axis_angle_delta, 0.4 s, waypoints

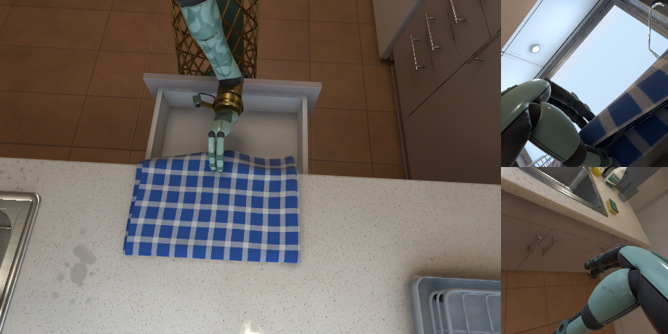R 428 5 1043, 0 0 -100, 100 0 0, 81, tips 13 -10 103, 18 89 104, 3 90 105. L 372 537 905, 60 59 -54, -38 -38 -84, 36, tips 13 -4 104, 18 -52 106, 3 -53 105. Camera 461 728 1457, -23 -24 -94, -74 67 1

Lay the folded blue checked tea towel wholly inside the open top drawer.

right position: 0.0 0.0 0.0
left position: -0.1 -0.1 0.2; gripper: 2.8; thumb: 0.0 0.0 0.0; index: 0.0 0.9 0.0; middle: 0.0 0.8 0.0
